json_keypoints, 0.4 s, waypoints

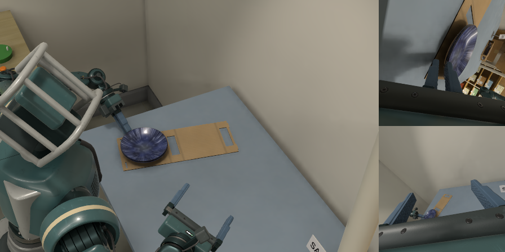R 314 -329 1248, 79 61 -8, 54 -75 -38, 110. L 368 374 831, 23 -75 -62, 14 -60 79, 13. Base. Camera -81 -1038 2289, 32 64 -70, 90 -43 1
{"right": {"points": [219.4, -402.9, 1257.8, 278.3, -280.7, 1272.6, 348.9, -377.9, 1222.7]}, "left": {"points": [339.5, 463.9, 905.1, 370.0, 363.5, 844.4, 365.4, 383.6, 818.1]}, "base": [0.0, 0.0, 0.000]}

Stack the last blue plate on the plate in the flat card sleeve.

{"right": {"points": [219.4, -403.0, 1257.9, 278.3, -280.7, 1272.7, 348.9, -377.9, 1222.8]}, "left": {"points": [337.2, 470.3, 911.2, 367.7, 370.0, 850.5, 363.0, 390.1, 824.2]}, "base": [-0.1, 0.2, 0.000]}
